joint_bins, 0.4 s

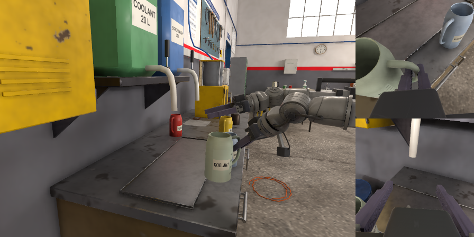R joints 8 12 54 58 -29 -62, 731 -160 256, 92 30 -26, 31 -95 0, 80. L joints -19 28 33 23 -46 -31, 622 -96 160, 57 -49 -66, -65 -76 0, 9. Torso joints 712. Camera 591 596 394, 32 -92 -20, -94 -33 1

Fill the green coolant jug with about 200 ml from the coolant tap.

128 129 129 120 126 135 255 127 129 129 124 124 131 0 149
